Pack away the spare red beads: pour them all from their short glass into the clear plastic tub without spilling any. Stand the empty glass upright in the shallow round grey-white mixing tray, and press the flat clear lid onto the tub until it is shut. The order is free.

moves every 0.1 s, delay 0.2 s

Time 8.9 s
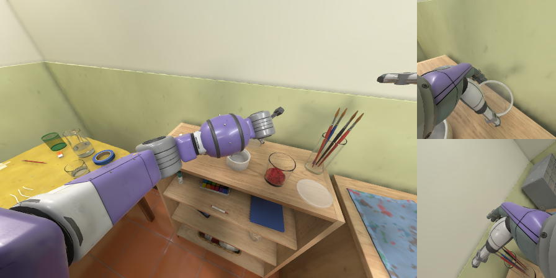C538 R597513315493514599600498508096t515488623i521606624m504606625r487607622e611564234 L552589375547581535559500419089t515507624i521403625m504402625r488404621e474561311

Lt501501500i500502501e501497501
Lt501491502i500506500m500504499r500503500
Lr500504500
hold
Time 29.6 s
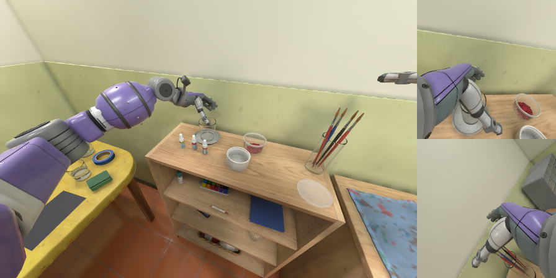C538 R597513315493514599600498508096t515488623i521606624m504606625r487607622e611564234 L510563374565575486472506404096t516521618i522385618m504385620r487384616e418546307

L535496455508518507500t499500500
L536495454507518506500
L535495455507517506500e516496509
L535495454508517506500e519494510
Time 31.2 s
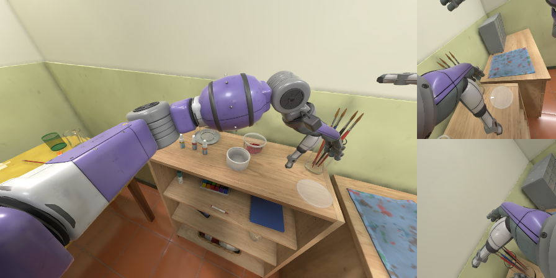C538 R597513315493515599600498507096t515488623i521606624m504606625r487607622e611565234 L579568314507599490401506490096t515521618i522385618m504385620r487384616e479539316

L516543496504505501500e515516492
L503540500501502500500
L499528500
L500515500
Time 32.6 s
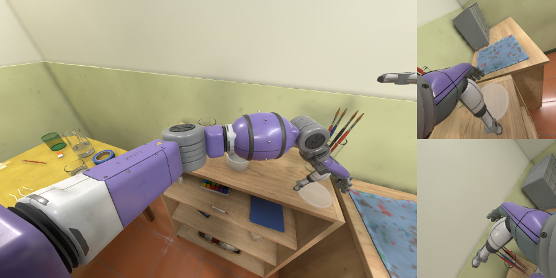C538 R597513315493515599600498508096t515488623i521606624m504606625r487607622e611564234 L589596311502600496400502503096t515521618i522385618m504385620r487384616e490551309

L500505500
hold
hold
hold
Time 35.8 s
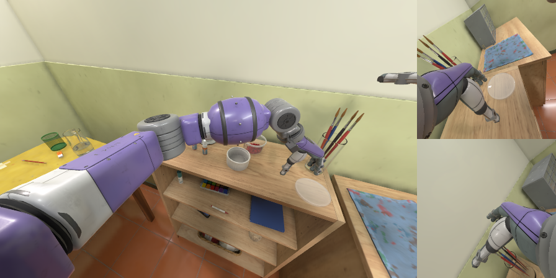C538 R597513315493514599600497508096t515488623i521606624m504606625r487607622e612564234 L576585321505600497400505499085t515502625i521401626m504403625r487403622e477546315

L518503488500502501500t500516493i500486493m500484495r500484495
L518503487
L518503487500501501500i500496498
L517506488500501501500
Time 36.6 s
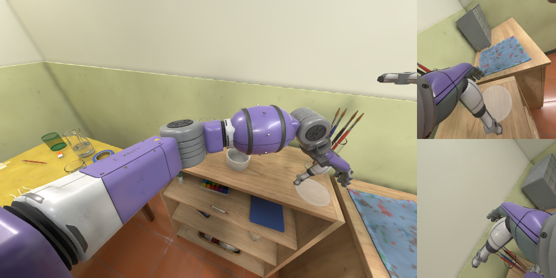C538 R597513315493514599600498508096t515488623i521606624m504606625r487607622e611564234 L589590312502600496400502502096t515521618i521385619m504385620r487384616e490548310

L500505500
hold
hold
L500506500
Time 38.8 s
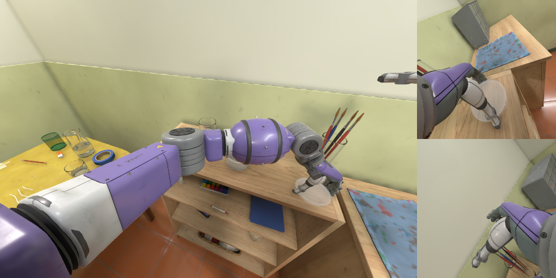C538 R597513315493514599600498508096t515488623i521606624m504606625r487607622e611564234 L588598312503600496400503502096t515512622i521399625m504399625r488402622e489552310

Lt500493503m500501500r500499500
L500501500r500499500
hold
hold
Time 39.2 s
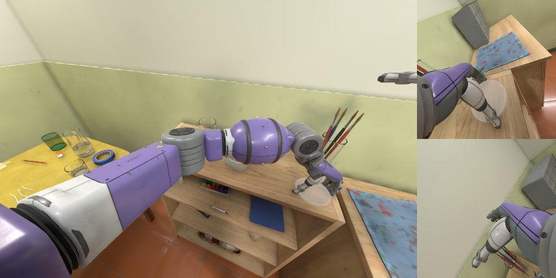C538 R597513315493514599600498508096t515488623i521606624m504606625r487607622e611564234 L588598312503600496400503503096t515512623i521400625m504398625r487402622e489552310

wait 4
L501499500
L501498500
L500496500
L500493499
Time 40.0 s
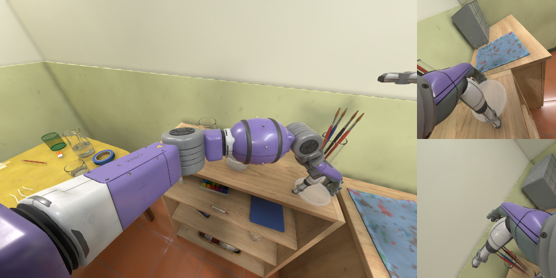C538 R597513315493514599600498508096t515488623i521606624m504606625r487607622e611564234 L588598312503600496400503502096t515512623i521400625m504398625r487402622e489551309

L500489498
L498485498
L491483504500499500500
L484482512500498499500
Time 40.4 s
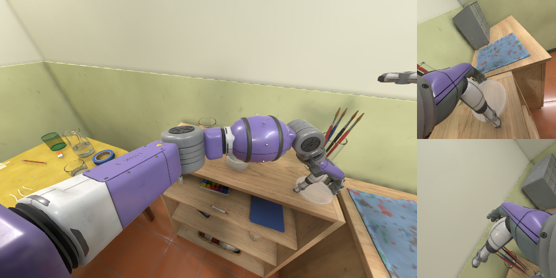C538 R597513315493514599600498508096t515488623i521606624m504606625r487607622e611564234 L588594312503600496400503502096t515511623i521400625m504398625r487402622e489550310

L476483521500498499500
L471484526500497499500
L468484529500497498500
L468484529500497498500e468492509
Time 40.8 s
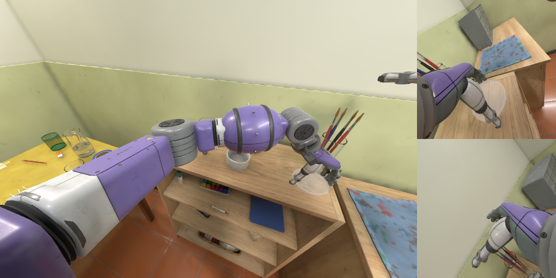C538 R597513315493514599600498508096t515488623i521606624m504606625r487607622e611564234 L580587318504600497400504500096t515511623i521400625m504398625r487402622e479547314

L467484530500497499500
L468484529500497499500
L470487532500496498500
L473489536500495498500
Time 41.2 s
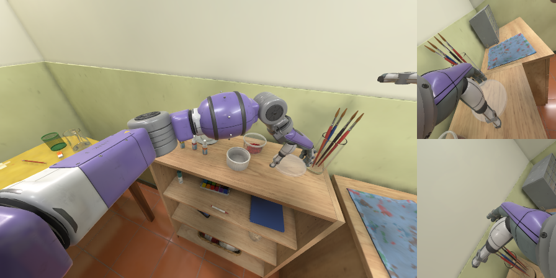C538 R597513315493514599600497508096t515488623i521606624m504606625r487607622e611565234 L567580330507600497400507495096t515511623i521400625m504398625r487402622e466545318

L479494539500494498500
L483496542500493497500
L486499542500493497500
L487500542500493497500
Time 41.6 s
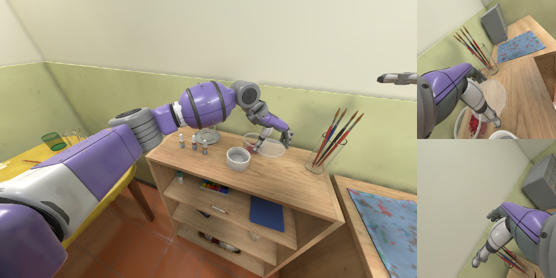C538 R597513315493514599600497508096t515488623i521606624m504606625r487607622e611565234 L556576346511599498401511487096t515511623i522400625m504398625r487402622e460544318

L490504535501494497500
L492507527501495497500
L496510515
L499511505e500502500
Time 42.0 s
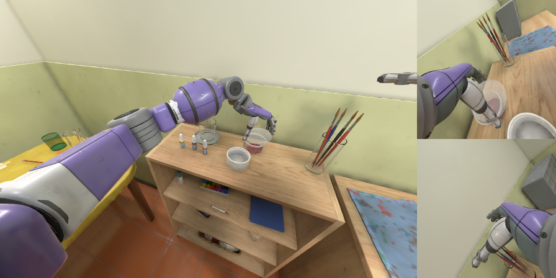C538 R597513315493514599600498508096t515488623i521606624m504606625r487607622e611565234 L551577362516599499404515478096t515511623i521400625m504398625r487402622e460545318

L501509500
hold
hold
L500500500
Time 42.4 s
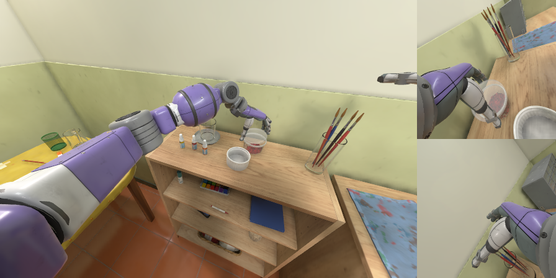C538 R597513315493515599600498508096t515488623i521606624m504606625r487607622e611564234 L551581365517599500404516477096t515511623i522400625m504398625r487402622e460546318

L500501500
L500503500
L500505500
L500507500
L501507500
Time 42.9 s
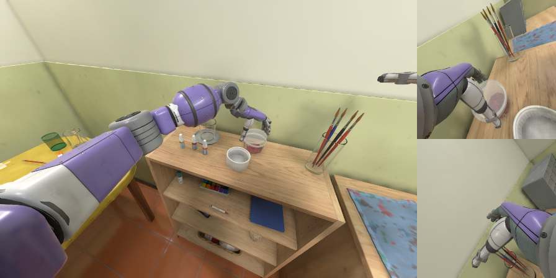C538 R597513315493514599600498508096t515488623i521606624m504606625r487607622e611564234 L551581365517599500404516477096t515511623i522400625m504398625r487402622e461546318

L503504500500500501500
L505502501
L505501502500499502500
L505501502500499502500
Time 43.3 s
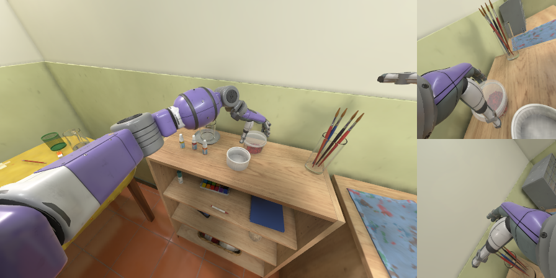C538 R597513315493515599600498508096t515488623i521606624m504606625r487607622e611564234 L552584365516599500404515477096t515511623i522400625m504398625r487402622e462547318

L505501501500500503500
L504502500499500504500
L503502501499500505500
L502502501499500505500
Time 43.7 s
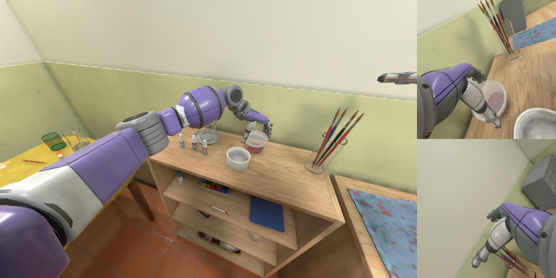C538 R597513315493514599600498508096t515488623i521606624m504606625r487607622e611564234 L554584365512599499404512477096t515511623i521400625m504398625r487402622e466545317

L501502501499500505500
L501502500499500504500
L501501500499500503500
hold
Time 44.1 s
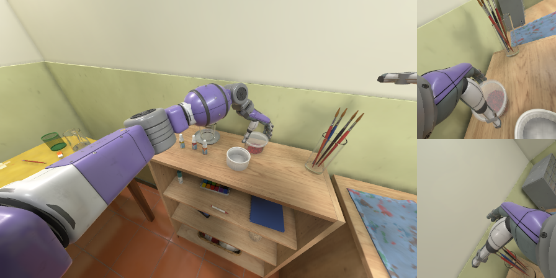C538 R597513315493514599600498508096t515488623i521606624m504606625r487607622e611564234 L554585366505600498403504476096t515511623i522400625m504398625r487402622e471543317

hold
hold
Lt500497501i500502501
L500498501t500501500i500501500m500501500
L500495501i500499500m500499500r500499500
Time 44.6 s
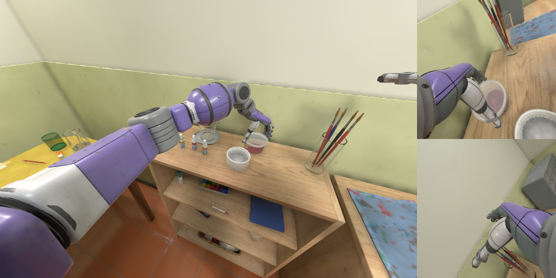C538 R597513315493514599600498508096t515488623i521606624m504606625r487607622e611564234 L554585366503600497403502476096t515511623i522400625m504398625r487402622e472543317

L500492500t500501500i500498500m500498500r500498500
L500491500t500502499i500497500m500497500r500497500
L500492501500501501500t500503499i500497500m500497500r500496500
L500495500t500504498i500493497m500494499r500490498
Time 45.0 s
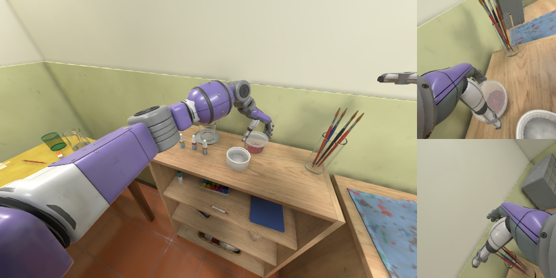C538 R597513315493514599600498508096t515488623i521606624m504606625r487607622e611564234 L554583366503600497403502476096t515513623i522397625m504397625r487401622e472542317

Lt500501499i500495497
hold
Li500497498
Lt500495503i500502501m500502501r500500501
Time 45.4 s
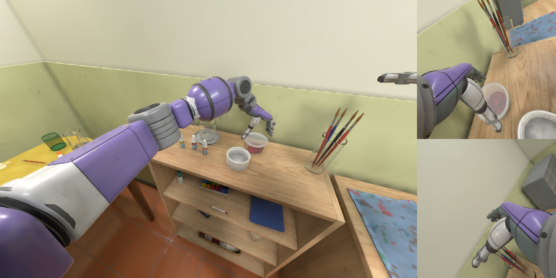C538 R597513315493514599600498508096t515488623i521606624m504606625r487607622e611564234 L554581366502600497403501477096t515517621i521395624m504391624r487391620e473541317

Lt500487503i500508501m500508501r500506502
L500499501500499500500t500483503i500512501m500513501r500511502
Lt500490501i500512500r500512501
L501500500t499500500i500504500m500511501r500511500
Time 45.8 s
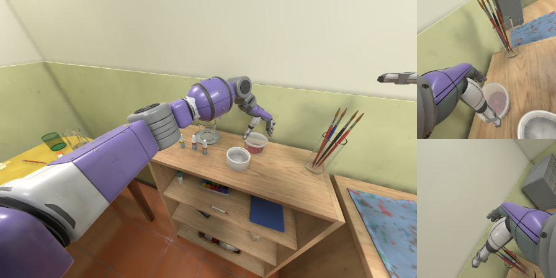C538 R597513315493514599600498508096t515488623i521606624m504606625r487607622e611564234 L554581366502600497403501477088t515504625i521404626m504398625r487396622e473541317

L501502500t499500500i500503500m500505501r500510500
L500502500t500497500i500503500m500505500r500505500
L500502500m500504500r500504500
L500503500t500497500
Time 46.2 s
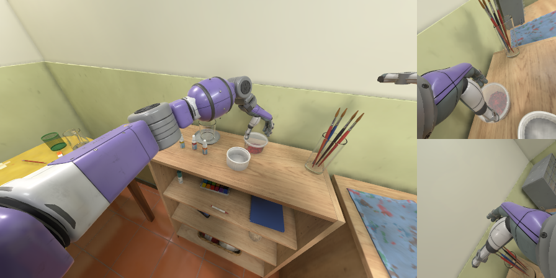C538 R597513315493514599600498508096t515488623i521606624m504606625r487607622e611564234 L554582366502600497403501476076t515500625i521410626m504408626r487409622e473541317

Lt500497500m500502500
Lt500499500
Lt500490500i500506500m500503499
Lt500498500i500500499m500501500
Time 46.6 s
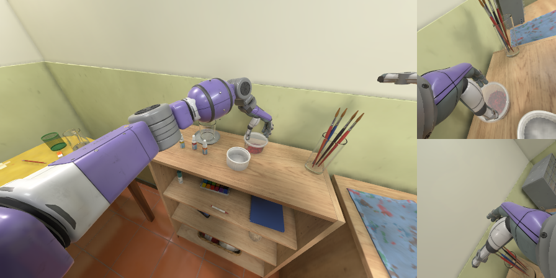C538 R597513315493514599600498508096t515488623i521606624m504606625r487607622e611564234 L554582366502600497403501476070t515496625i521412626m504411626r487411622e473541317

Lt500494500i500503500m500502500
L500502500t500503499i500497500m500499500
L500505500
L500507500t500504500
L500508500
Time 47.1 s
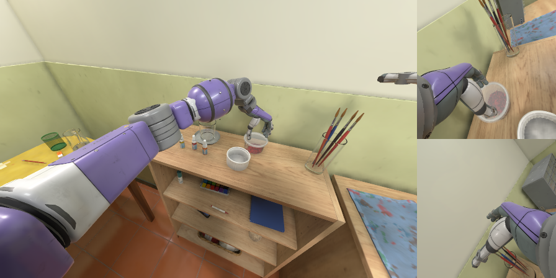C538 R597513315493514599600498508096t515488623i521606624m504606625r487607622e611564234 L554583366502600497403501476064t515492624i521414625m504413625r487411622e473542317

L500511499m500498500
L499514499t500502500
Lm500497501
Lm500497501
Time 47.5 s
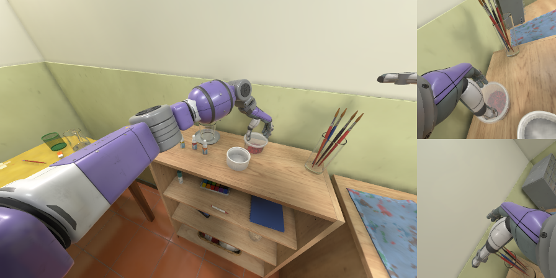C538 R597513315493514599600497508096t515488623i521606624m504606625r487607622e612565235 L555584366503600498403502476066t514494624i521412625m504414624r487411622e474542317

Lt502502500m500497501
hold
L500501501500500500500t502503500i500499500m500496501
L500497501t502509500i500493500m500489501r500494500
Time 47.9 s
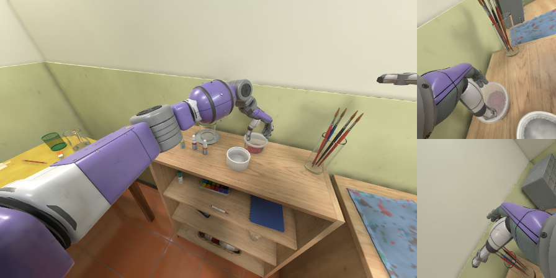C538 R597513315493514599600498508096t515488623i521606624m504606625r487607622e612565235 L555584366502600497403501476066t514494624i521412625m504413625r487411622e474542317

L499493500t502517499i500488500m500482500r500488500
L493479494502500497500t500516499i500488500m500477499r500484500
L488465487505500495500i500491499m500489499
L482460479509500492500t499503500i500494499m500499500r500494500
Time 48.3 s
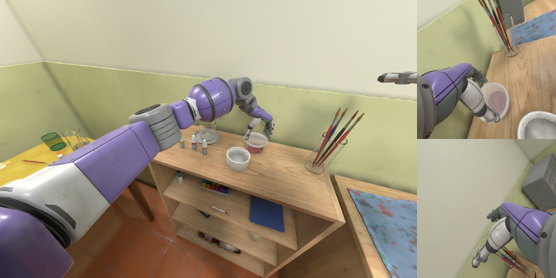C538 R597513315493514599600498508096t515488623i521606624m504606625r487607622e611564234 L554580365503600498403502476096t516509623i521400626m504394625r487399622e470541318

L478462473511500491500
L476465470512500490500m500503500e445496498
L477467470511500491500e452494495
L482474476509501493500e466495495
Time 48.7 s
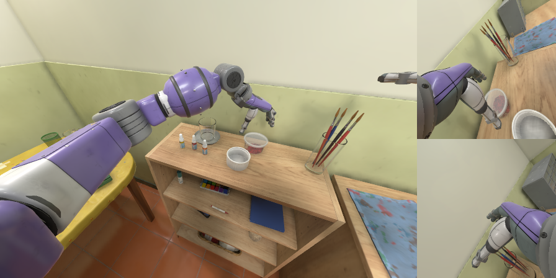C538 R597513315493514599600498508096t515488623i521606624m504606625r487607622e611564234 L546563355515598515404518477096t515513623i521395624m504393625r487393622e448539318

L488482484506501495500
L494491492503500497500
L498496497
hold
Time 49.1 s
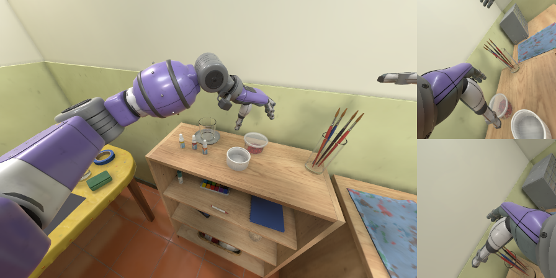C538 R597513315493514599600497508096t515488623i521606624m504606625r487607622e611564234 L540555348523594524406528480096t515512623i521394624m504394625r487393622e437538316

hold
hold
hold
hold
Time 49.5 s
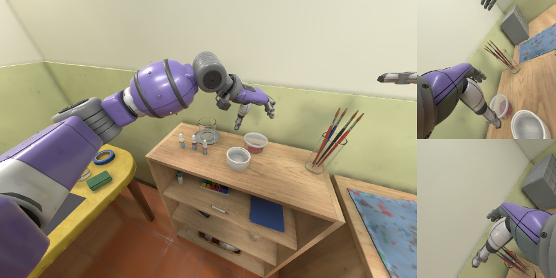C538 R597513315493514599600498508096t515488623i521606624m504606625r487607622e611564234 L540554348523594524406528480096t515512623i521394624m504394625r487393622e437538316

hold
hold
hold
hold
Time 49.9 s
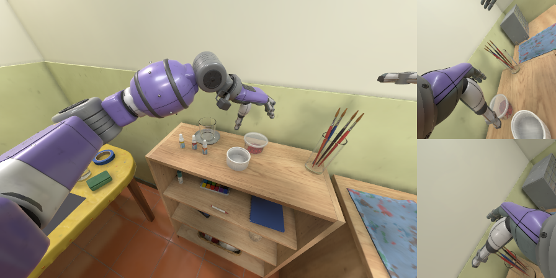C538 R597513315493514599600498508096t515488623i521606624m504606625r487607622e611564234 L540554348523594524406528480096t515512623i521394624m504394625r487393622e437538316

done
